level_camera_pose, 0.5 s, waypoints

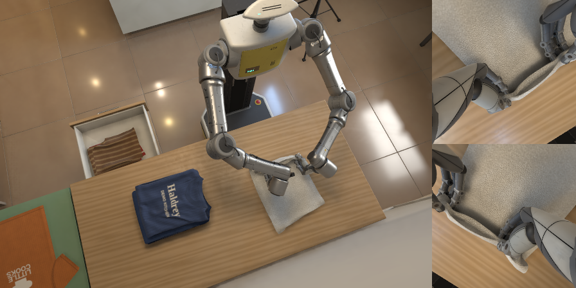R 286 1621 425, -21 49 85, 25 87 -43, 6, tips 17 39 133, 25 61 135, 6 62 134, -11 58 132. L 437 1622 485, -37 48 79, -8 -87 49, 5, tips 16 -38 134, 25 -58 135, 7 -60 135, -11 -54 132. Base. Camera 2459, 0 94 33, 100 0 0
R572905356479549585525587457006t500500500i500500500m500500500r500500500 L609905371463548579492413549005t500500500i500500500m500500500r500500500 B500500500

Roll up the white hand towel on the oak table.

R573905353479547586524588458000t501509497i499496499m501499499 L611906368462546580493412547000t501487496i499505498m500504498
